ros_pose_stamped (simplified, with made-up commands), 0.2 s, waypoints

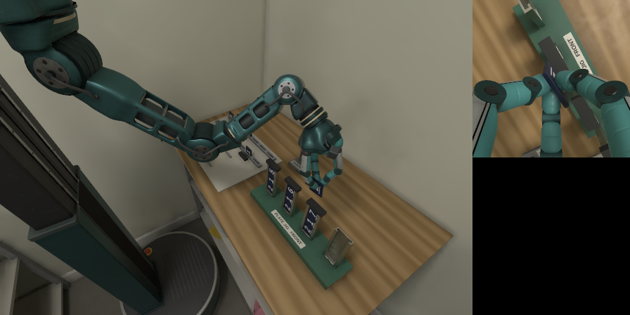R 525 -342 1101, -8 -33 -94, -55 80 -24, 3, tips 0 -8 151, 11 6 153, -7 4 151. Base. Camera 191 -587 1551, 29 66 -69, 89 -45 -5
pose: {position: {x: 0.5249, y: -0.3416, z: 1.1014}, orientation: {x: 0.277, y: -0.945, z: 0.151, w: 0.088}}
gripper: {position: 0.0025}
thumb: {thumb_x: 0.0000, thumb_y: -0.0084, thumb_z: 0.1509}
index: {index_x: 0.0108, index_y: 0.0063, index_z: 0.1531}
middle: {middle_x: -0.0068, middle_y: 0.0039, middle_z: 0.1513}
base: {forward: 0.0000, left: 0.0000, turn_left: 0.000}

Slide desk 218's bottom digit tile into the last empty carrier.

pose: {position: {x: 0.5230, y: -0.3916, z: 1.1001}, orientation: {x: 0.275, y: -0.944, z: 0.160, w: 0.087}}
gripper: {position: 0.0000}
thumb: {thumb_x: 0.0000, thumb_y: -0.0014, thumb_z: 0.1473}
index: {index_x: -0.0052, index_y: -0.0030, index_z: 0.1440}
middle: {middle_x: 0.0045, middle_y: -0.0021, middle_z: 0.1442}
